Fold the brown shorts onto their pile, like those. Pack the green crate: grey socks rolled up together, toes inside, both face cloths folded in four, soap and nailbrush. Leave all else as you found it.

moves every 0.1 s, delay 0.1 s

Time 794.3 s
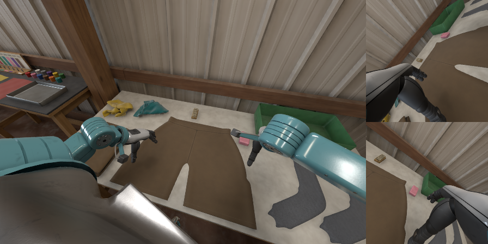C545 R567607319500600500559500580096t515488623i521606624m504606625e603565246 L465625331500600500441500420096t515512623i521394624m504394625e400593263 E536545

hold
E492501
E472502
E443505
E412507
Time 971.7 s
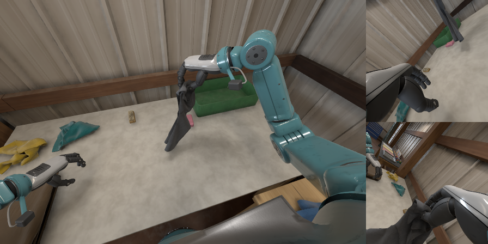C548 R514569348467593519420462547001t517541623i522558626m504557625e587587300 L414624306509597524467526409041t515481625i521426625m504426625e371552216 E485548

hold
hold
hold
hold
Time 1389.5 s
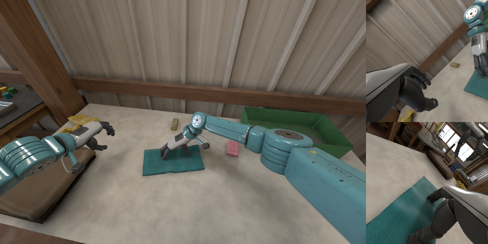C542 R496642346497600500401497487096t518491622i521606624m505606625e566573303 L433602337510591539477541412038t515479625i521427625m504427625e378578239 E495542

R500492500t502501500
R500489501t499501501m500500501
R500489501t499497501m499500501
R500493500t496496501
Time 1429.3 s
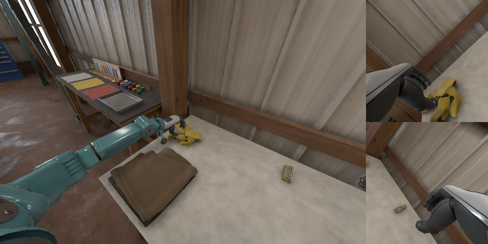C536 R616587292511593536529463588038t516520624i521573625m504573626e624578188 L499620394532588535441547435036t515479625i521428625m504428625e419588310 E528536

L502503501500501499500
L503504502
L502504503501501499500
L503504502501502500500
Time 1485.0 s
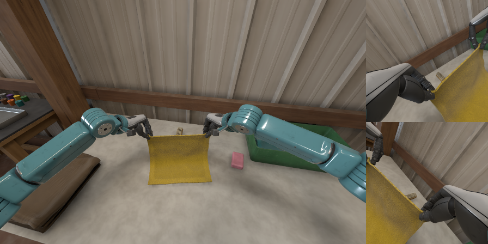C538 R529607363478597513476482595000t516540626i521554626m504548625e604571289 L467606361532594511479519404000t515463626i523449626m504449626e402582277 E498538

R500514514500500499500 L500513514
R500514514 L499513514500501501500
R500512513 L499512513
R499510511 L499510511
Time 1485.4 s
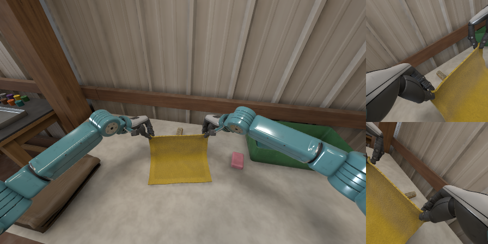C538 R529612369479597513476482595000t516540626i521554626m504548625e600572290 L467612367531595511478518404000t515463626i523449626m504449626e406583279 E498538

R500507508 L500508508
R500505505 L500505505
L500502502
hold
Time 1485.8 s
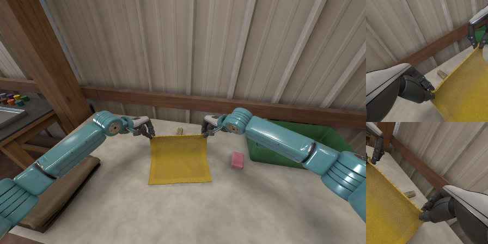C538 R529615371479597513476482595000t516540626i521554626m504548625e598573291 L467614369531595511478518404000t515463626i523449626m504449626e408583280 E498538

hold
hold
R500500498 L500501498
R500501496501500500500 L500501496501500501500
R500502492503499499500 L500502492503501501500
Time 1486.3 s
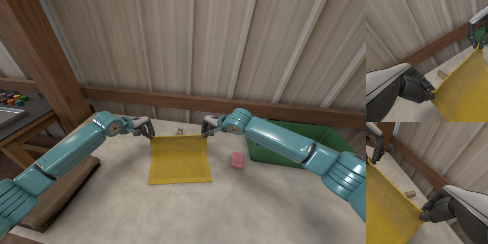C538 R529615371479597513476482595000t516540626i521554626m504548625e598573290 L467614369530595511478519404000t515463626i523449626m504449626e407583279 E498538

R500503488504498499500e510502493 L500504488504501501500
R501504485505498500500 L501504484505502501500
R501504484506498500500 L502504482506502502500
R500506483506498500500 L501506481506502502500
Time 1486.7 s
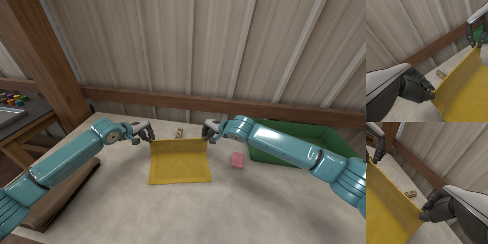C538 R529616365479596520474475593000t516540626i521554626m504548625e603576287 L468616363529594518475525406000t515463626i523449626m504449626e404587274 E498538

R500507483506498500500 L501507482506502501500
R501508483506498500500 L501509483507502501500
R501509484506497501500 L501510483507502501500
R501510484507497501500 L500511483507502501500
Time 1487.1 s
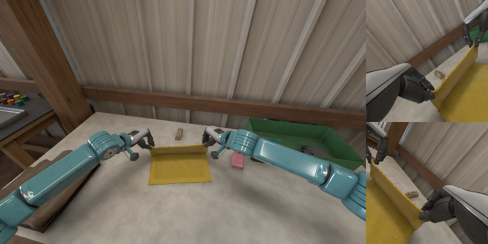C538 R529619359478594527471468590000t516540626i521554626m504548625e606579282 L468619356528593525472533410000t515463626i523449626m504449626e401590269 E498538

R501511484507498500500 L501511484507502501500
R501512484506499500500 L501511484506502501500
R501511485506498500500 L500511484506502501500
R501511485506498500500 L500511484507502501500
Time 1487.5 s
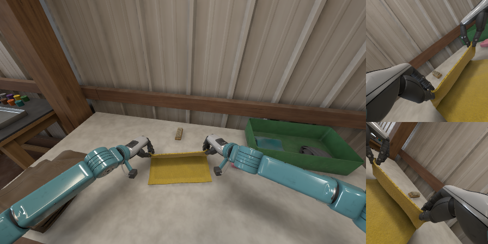C538 R530624352477590536468458585000t516540626i521554626m504548625e610586274 L468624349527590534469542415000t515462626i523449626m504449626e398595259 E498538

R501512484506498500500 L501511484507502501500
R501512485506498500500e504510484 L501512485506501501500
R501512485506499500500e503510484 L501512485506501501500
R500513485506499500500 L501513485506501501500
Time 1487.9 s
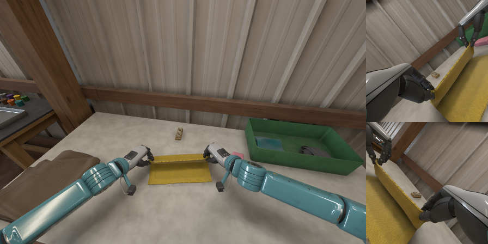C538 R530629346476587543466451580000t516540626i521554626m504548625e611590267 L469629343527587542467549420000t515462625i523449626m504449626e398600250 E498538

R501513486506499500500 L500513486506501501500
R501513487506498500500 L501513486506501501500
R501513487506499500500 L501513486506500501500
R500513487505499500500 L501514486506500501500
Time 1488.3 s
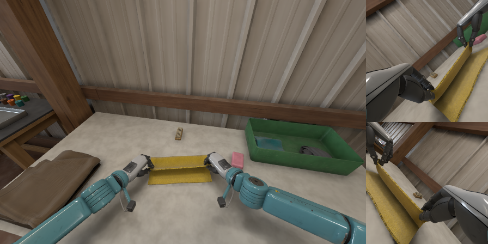C538 R530634340475583550465444575000t516540626i521554626m504548625e611596258 L469634337526583549465556425000t515462625i523448626m504449626e400605240 E498538

R500514487504499500500 L500514487505500500500
R501513490503500501500 L500514490503500500500
R501512493502500501500 L500512492502500500500
R500509496 L500509495
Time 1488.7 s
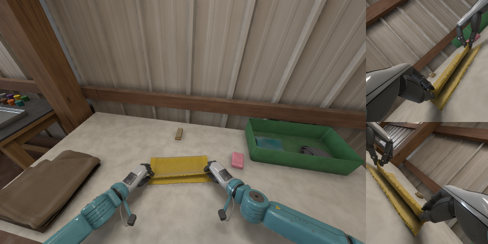C538 R530639336474580554465440572000t516540626i521554626m504548625e610600252 L469639333526580554465560428000t515462625i523448626m504449626e404608233 E498538

R500506497 L500506497
L500503499
hold
hold
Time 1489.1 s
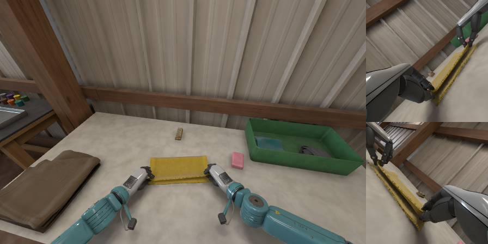C538 R530641336474580554465440572000t516540626i521554626m504548625e609601250 L469641332526580554465560428000t515462625i523448626m504449626e404609231 E498538

hold
R500501499
R500502498
R500502497
R500501497501500501500
hold
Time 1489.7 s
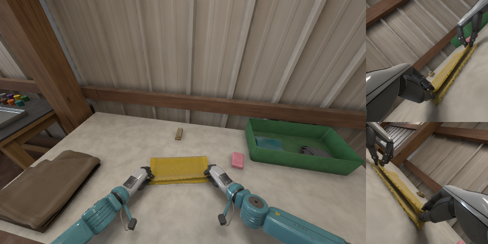C538 R530641335474580554465440572000t516540626i521554626m504548625e609602249 L469641332526580554465560428000t515462625i523448626m504449626e404609231 E498538

R500501500500500500500
hold
R500500500
hold
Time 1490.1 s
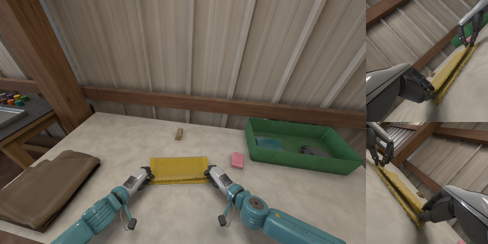C538 R530641334473580554465440572000t516540626i521554626m504548625e609602249 L469641332526580554465560428000t515462625i523448626m504449626e404609231 E498538

R500499500t500514495i500490496m501498498 Lt501486496i498508497m501504498
R500499502t499507497i500495498m500502499 L501499501t501492497i498503498m500500498
R499498502t499501498i500499499m500505500 L501498502t500498498i499497499m500497499
R499498502t498494499i499505499m500511501 L501498503t500504499i499490500m500492499
R499498502t499498499i500502499m500507501 L501498503t501501499i499497499m500496500
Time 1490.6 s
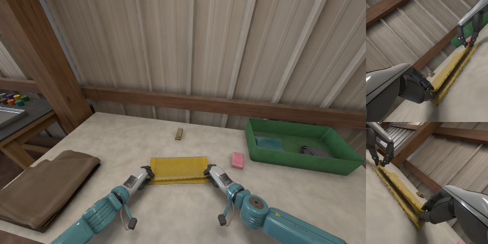C538 R530641335474580554465440572000t516538625i521555626m504552624e609602250 L469640333526580554465560428001t514462624i522446626m504446625e404609232 E498538

R499498503t499493499i500508499m500510501 L501498503t501507500i499493499m500492500
R498498503t500497500i500503500m500504500 L502498502t500505500i500497500m500496500
R498498503t500493500i500507500m500507500 L502498502t500507500i500493500m500494500
Rm500504500 L501498502t500505500m500496500
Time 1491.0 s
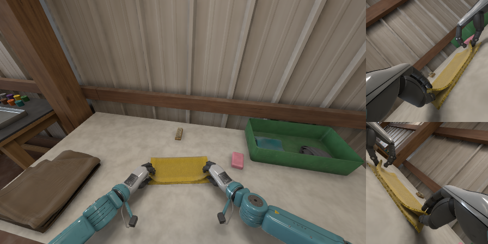C538 R530640336474580554465440572014t515533624i521561625m504562625e609601251 L470640334526580554465560428014t515468624i521438625m504438625e405609233 E498538

Li500497500
hold
hold
hold
R501499498t500499500i500501500m500501500 L499500498t500501500i500499500m500499500
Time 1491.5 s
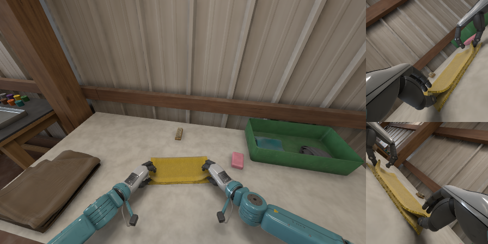C538 R529640336474580554465440572022t515529624i521565625m504565626e609601251 L470639334526580554465560428022t515472624i521435625m504435625e404609234 E498538

R503499495 L497500495
R507500491 L494500490
R510500487t500497500i500503500m500502500e511494492 L491499486500500499500t500503500i500497500m500497500
R511497486499499500500t500492500i500508500m500508500e515490493 L488497484
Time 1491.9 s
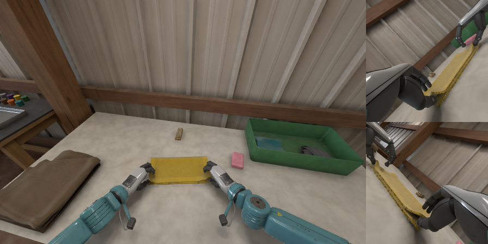C538 R532640333473580554465440572024t515527624i521567625m504567626e612600248 L468639330526580554465560428025t515473624i521433625m504433625e402608230 E498538

R513495487498497499500t500487500i500513500m500513500 L487495483t500503500
R513489494496494497500 L487489487498499501500e483488491
R513483502494492496500 L488484492497498502500e481485499
R512480507492490495500 L487481496496497502500
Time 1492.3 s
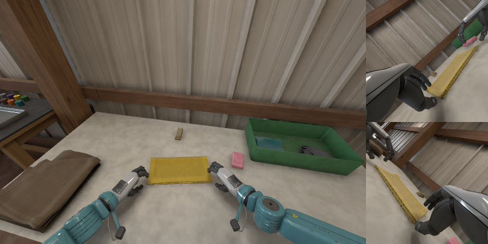C538 R537635330473583548458445572049t515515624i521579625m504579626e620591251 L462635325525581552466558426030t515476624i521431625m504431625e396603226 E498538

R510481508492489495500 L487480498496497501500t500503500i500497500m500497500
R505485508493489495500t500494500i500506500m500506500 L487480502497497501500t500504500i500496500m500496500
R499489509495489496500t500493500i500507500m500507500 L487481507497498502500
R494492510496489496500 L487482511497498502500
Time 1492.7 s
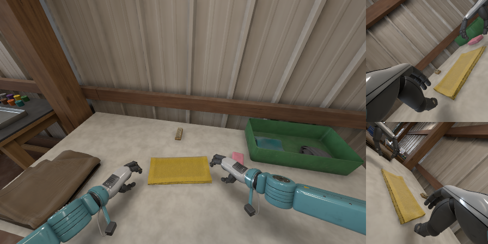C538 R539629333472589535443455569059t515510624i521584625m504584626e625576262 L456627325521585549467553422036t515479624i521428625m504428625e389597229 E498538

R491494510496490496500 L487482512497498501500
R490495509496490495500 L487482512497498501500
R489495509496489495500 L487482512497498501500
R489494509496489496500 L487483512497498501500
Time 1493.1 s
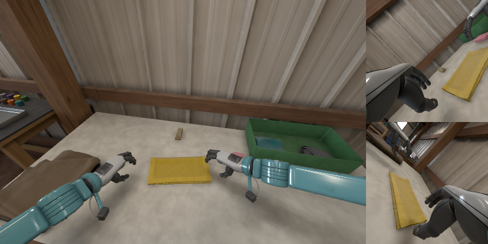C538 R535627336474593526430463561063t515508624i521586625m504586626e622566273 L451619330518587546469549419037t515479624i521427625m504427625e384591235 E498538

R490494509496489496500 L487483512497499501500
R490494509496489496500 L487483512497499501500
R489494509496490496500 L487483512497498501500
R490495509496490495500 L486482512497498501500
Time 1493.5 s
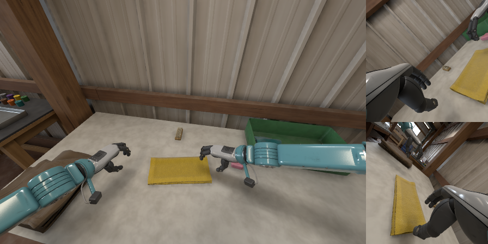C538 R531625340475595517419470551063t515508624i521586625m504586626e614549286 L445612335516589542470545416037t515479624i521427625m504427625e381584241 E498538

R491495510497490495500 L487483512497498501500
R492494510497491496500e460461523 L488484511
R494496508497492496500e468474515 L490487509498499501500
R496498504498494497500 L493490506
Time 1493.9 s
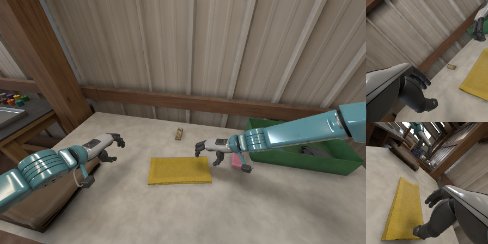C538 R528623343479597510412477541063t515508624i521586625m504586626e599533296 L440606340514591539471542414037t515479624i521427625m504427625e379579245 E498538

R497499502499496498500 L496494504
R499500501
L499499501500499500500
L500500500
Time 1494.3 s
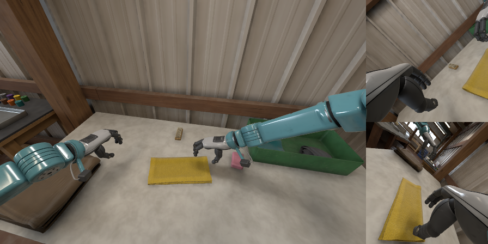C538 R527622344481598508410479538063t515508624i521586625m504586626e595531297 L439604341513591539472541413037t515479624i521427625m504427625e379578245 E498538

hold
hold
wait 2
Re504504499
Re507507498
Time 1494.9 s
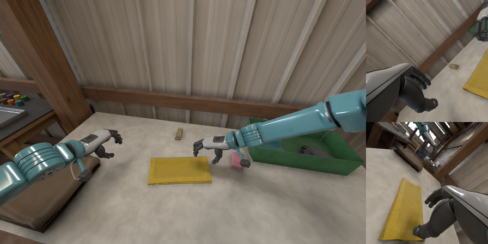C538 R527623344481598508410479538063t515508624i521586625m504586626e596531297 L439604341513591539472541413037t515479624i521427625m504427625e379578245 E498538

Re509508497
Re508507497
Re508508497
Re507510498
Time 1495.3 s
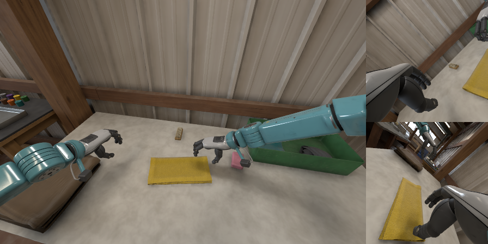C538 R527622344481598508410479538063t515508624i521586625m504586626e599535296 L439604341513591539472541413037t515479624i521427625m504427625e379578245 E498538

Re508510497
Re507508497
Re505508498
Re505509498
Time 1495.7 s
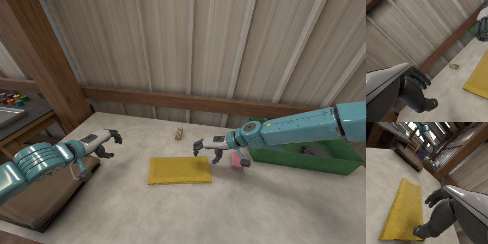C538 R527622344481598508410479538063t515508624i521586625m504586626e602538295 L439604341513591539472541413037t515479624i521427625m504427625e379578245 E498538

Re505510498
Re506510497
R500500500e506513497
Re507515496
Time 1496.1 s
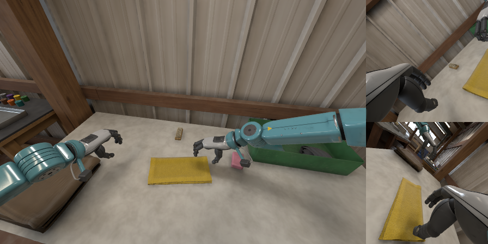C538 R527623344481598508410479538063t515508624i521586625m504586626e604542294 L439604341513591539472541413037t515479624i521427625m504427625e379578245 E498538

Re508517495
R500500500e508519494
Re508521493
Re508524492
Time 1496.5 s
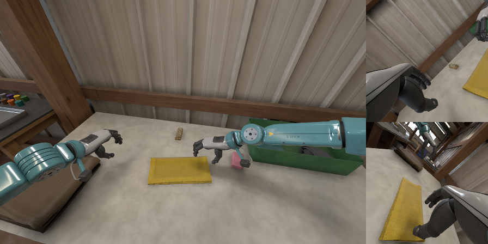C538 R527623344481598508410479538063t515508624i521586625m504586626e608550291 L439604341513591539472541413037t515479624i521427625m504427625e379578245 E498538

Re506528492
Re505526492
R500500500500500500500
R500500500
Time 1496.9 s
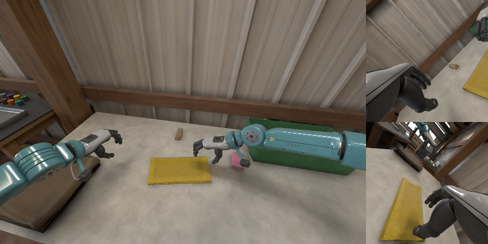C538 R527622344481598508410479538063t515508624i521586625m504586626e610559288 L439604341513591539472541413037t515479624i521427625m504427625e379578245 E498538

hold
hold
hold
R500499500e501503499 L500499500
Re502505500 Le498500502
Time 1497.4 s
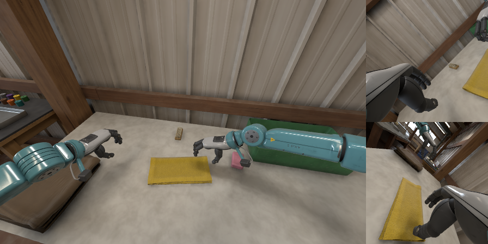C538 R527622344481598508410479538063t515508624i521586625m504586626e610559288 L439604340513591539472541413037t515479624i521427625m504427625e379578245 E498538

Re503505501 L500499500e496502504
R500499500e504506502 Le496506504
R500499500e505507503 Le496509505
Re506509503 Le496510506
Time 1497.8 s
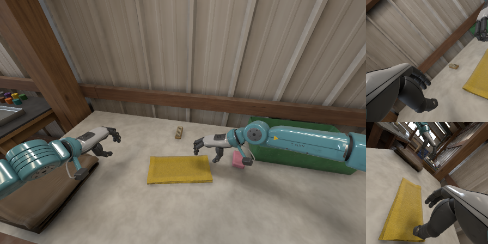C538 R527617342481598508410479538063t515508624i521586625m504586626e612556287 L439598339513591539472541413037t515479624i521427625m504427625e377575245 E498538

Re506510503 Le496511507
Re505510503 Le496510507
Re505510503 Le496510506
R500500500e504510503 L500500500e497510506
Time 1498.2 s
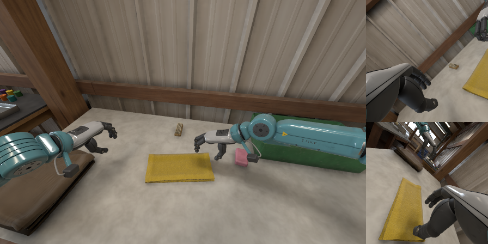C538 R527608338481598508410479538063t515508624i521586625m504586626e614552284 L439590335513591539472541413037t515479624i521427625m504427625e375571244 E498538

Re503509503 Le498509505
R500501500e502506502 L500501500e498506504
Re501504502 Le500503503
hold
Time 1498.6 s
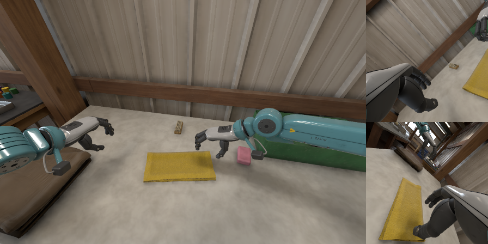C538 R527603336481598508410479538063t515508624i521586625m504586626e616550283 L439585333513591539472541413037t515479624i521427625m504427625e375568244 E498538

hold
R500501500
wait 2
E499500
E487500
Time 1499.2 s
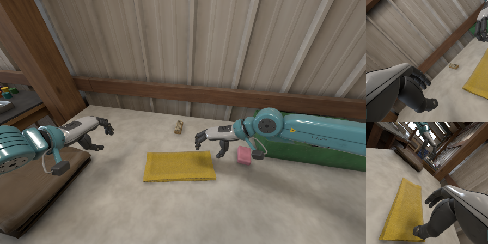C538 R527603336481598508410479538063t515508624i521586625m504586626e616550283 L439585333513591539472541413037t515479624i521427625m504427625e375568244 E498538

E461500
E430500
E407500
E402500
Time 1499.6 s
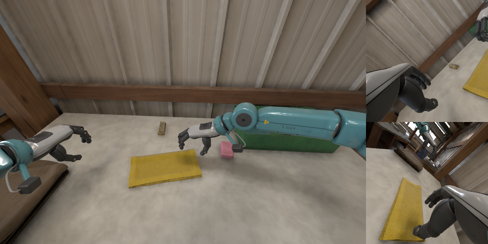C538 R501603339479598503403479515063t515508624i521586625m504586626e599550308 L416585315503591541494541409037t515479624i521427625m504427625e375568212 E484538

E420500
E451500
hold
hold
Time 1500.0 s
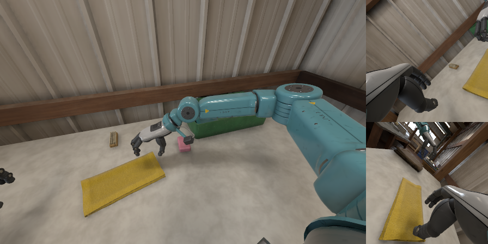C538 R471603334479598498403479488063t515508624i521586625m504586626e574550331 L396585288492591540518541411037t515479624i521427625m504427625e384568178 E469538

hold
hold
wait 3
R498499499500499501500
R493496495499498503500
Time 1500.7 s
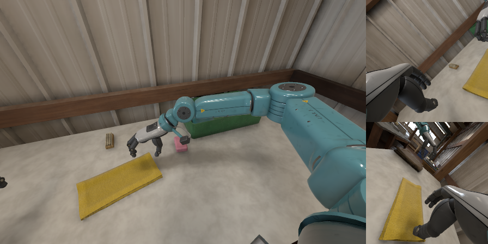C538 R470603333479598497403478487063t515508624i521586625m504586626e573550332 L396585287492591540519541411037t515479624i521427625m504427625e384569177 E468538

R486492491499497506500
R480488487498495510500e493504501
R475484483498494513500e490504502
R470480481498494516500e487506502
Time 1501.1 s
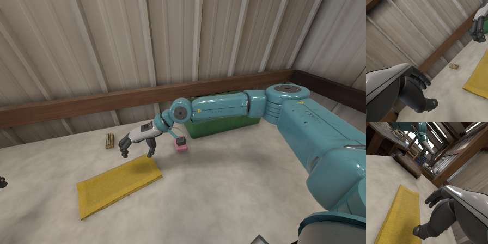C538 R461598328466594493408466482063t515508624i521586625m504586626e570551332 L396585287492591540519541411037t515479624i521427625m504427625e384569177 E468538

R466475479498495519500e486510501
R463470480497496522500e483511501
R461466482497499524500e481513500
R460463486497502524500e479514500
